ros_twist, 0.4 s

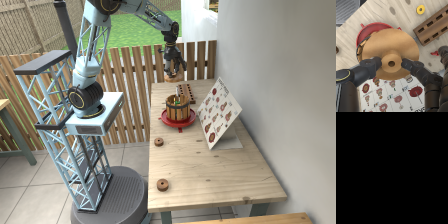R 491 349 322, 2 5 -100, 49 87 5, 33, tips 0 -31 175, 30 95 176, 0 26 178, -30 95 177. Base. Camera 641 -891 829, -14 83 -54, 99 12 -6

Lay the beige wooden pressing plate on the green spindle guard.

twist: {linear: {x: 0.064, y: -0.158, z: 0.000}, angular: {x: 0.00, y: 0.00, z: 0.00}}
gripper: {position: 0.019}
thumb: {thumb_x: 0.000, thumb_y: 0.000, thumb_z: 0.000}
index: {index_x: 0.000, index_y: 0.000, index_z: 0.000}
middle: {middle_x: 0.000, middle_y: 0.000, middle_z: 0.000}
ring: {ring_x: 0.000, ring_y: 0.000, ring_z: 0.000}
cmd_vel: {linear: {x: 0.000, y: 0.000}, angular: {z: 0.000}}
